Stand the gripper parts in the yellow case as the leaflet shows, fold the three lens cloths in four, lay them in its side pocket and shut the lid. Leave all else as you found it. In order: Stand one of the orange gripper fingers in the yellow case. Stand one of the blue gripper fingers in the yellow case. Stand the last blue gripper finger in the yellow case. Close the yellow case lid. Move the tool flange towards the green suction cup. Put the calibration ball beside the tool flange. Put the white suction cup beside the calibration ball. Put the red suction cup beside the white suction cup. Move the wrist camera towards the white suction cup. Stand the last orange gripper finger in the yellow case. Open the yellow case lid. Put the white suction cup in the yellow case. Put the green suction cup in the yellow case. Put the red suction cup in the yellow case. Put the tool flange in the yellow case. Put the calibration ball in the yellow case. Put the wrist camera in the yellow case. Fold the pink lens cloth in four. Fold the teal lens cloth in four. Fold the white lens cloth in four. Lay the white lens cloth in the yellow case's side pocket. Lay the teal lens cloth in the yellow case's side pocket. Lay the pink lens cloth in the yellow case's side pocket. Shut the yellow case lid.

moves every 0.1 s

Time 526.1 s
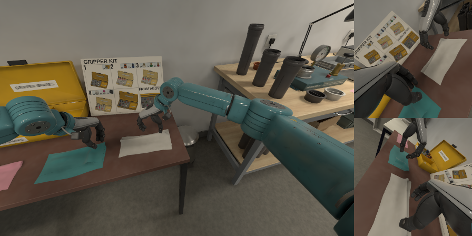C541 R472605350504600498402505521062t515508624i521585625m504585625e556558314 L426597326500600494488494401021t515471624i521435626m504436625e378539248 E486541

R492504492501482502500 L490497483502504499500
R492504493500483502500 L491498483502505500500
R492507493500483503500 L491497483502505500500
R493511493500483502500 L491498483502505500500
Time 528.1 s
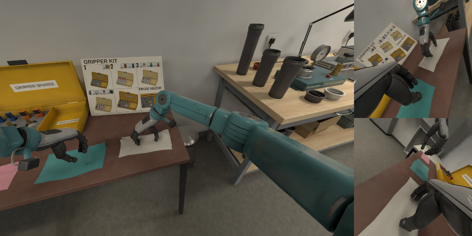C541 R466619345499600499403499477062t515508624i521585625m504585625e544565310 L418595312500600500475500403021t515471624i521435626m504436625e370539229 E486541

R500503500
R500503500
R500504500
R500504500t500503500i500497500m500498500
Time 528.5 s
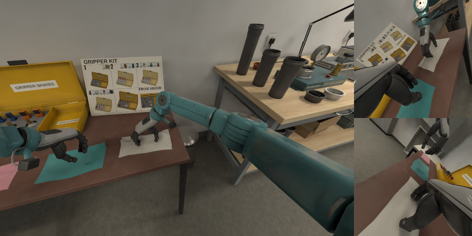C541 R466619346499600500403499477062t515508624i521585625m504585625e544566310 L418595312500600500475500403021t515471624i521435626m504436625e370539229 E486541

R500505500t500506500i500494500m500495500
hold
Ri500495500m500495500
Rt500505500i500495500m500495500
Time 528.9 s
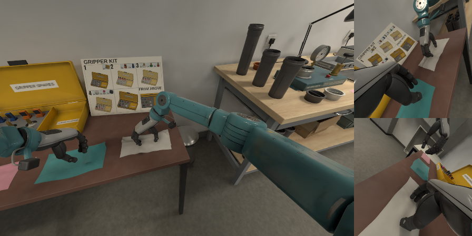C541 R466619346500600500403499477054t515510624i521579625m504580625e543566310 L418595312500600500475500403021t515471624i521435626m504436625e370539229 E486541

Rt500505500i500495500m500495500
Rt500505500i500495500m500496500
Rt500506500i500496500m500496500
Ri500496500m500496500
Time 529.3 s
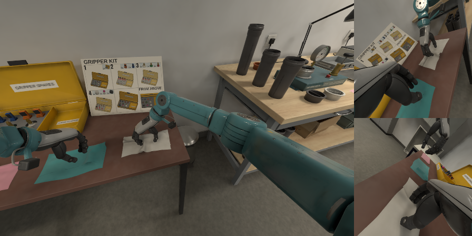C541 R466619346500600500403499477046t515512624i521573625m504574625e543566310 L418595312500600500475500403021t515471624i521435626m504436625e370539230 E486541

R501504500t500506500i500496500m500496500
Ri500496500m500496500
Rt501506500i500496500m500496500
Ri500496500m500496500
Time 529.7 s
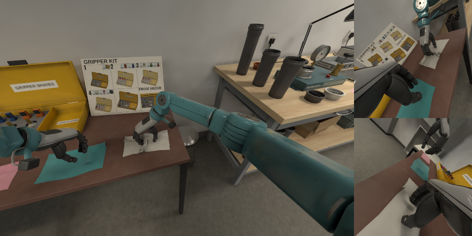C541 R466619346500600500403500477038t515516624i521569625m504569625e543565310 L418595312500600500475500403021t515471624i521435626m504436625e370539229 E486541

Rt500505500i500496500m500496500
R501505499t500506500i500496500m500496500
Ri500496500m500496500
Rt501506500i500496500m500496500
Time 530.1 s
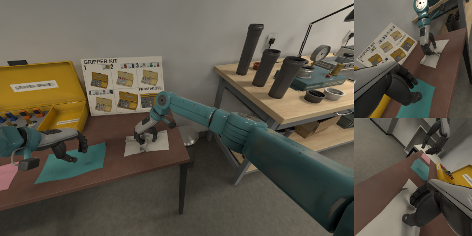C541 R466619346500600500403500477030t514519624i521564625m504564625e544566310 L418595312500600500475500403021t515471624i521435626m504436625e370539229 E486541

R500505500t501506500i500496500m500496500
Rt501506500i500496500m500496500
Rt501506500i500495500m500496500
Rt500506500i500495500m500496500
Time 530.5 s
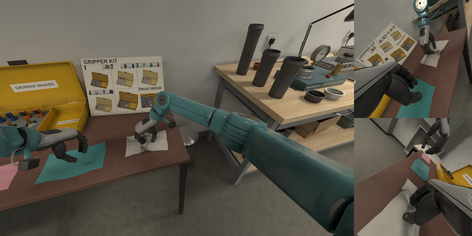C541 R466619346500600500403500477021t515523625i521559625m504560625e543565310 L418595312500600500475500403021t515471624i521435626m504436625e370539229 E486541

R500504499t500507500i500495500m500495500
Rt500507500i500495500m500495500
Rt501508500i500495500m500495500
R501505500t501507500i500494500m500495500
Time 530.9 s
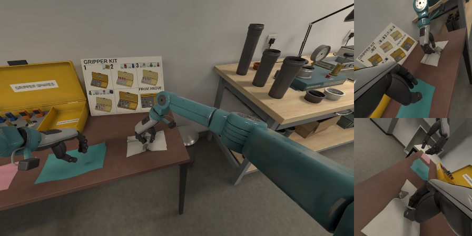C541 R466619346500600500403500477009t515530625i521553626m504554625e543565310 L418595312500600500475500403021t515471624i521435626m504436625e370539229 E486541

Rt500507499i500494499m500495500
Rt500508500i500494499m500495500
Rt500503499i500497499
R501505500t502516495i498490496m500495497
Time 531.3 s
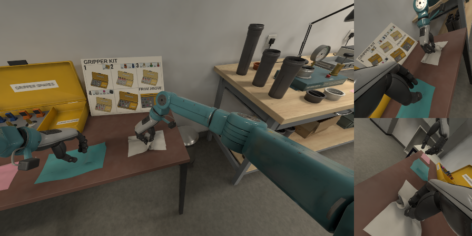C541 R466619346499600500403499477002t515532625i522549625m504550626e543565310 L418595312500600500475500403021t515471624i521435626m504436625e370539229 E486541

Rt503530488i497482491m501490494
Rt505540481i497476486m501487492
Ri497476487m501487493
hold
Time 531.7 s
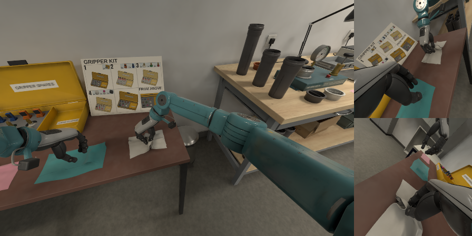C541 R466619346499600500403499477000t514534625i521548625m504550625e543566310 L418595312500600500475500403021t515471624i521435626m504436625e370539229 E486541

hold
hold
hold
hold
R502506500
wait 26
R501498500
R502495500
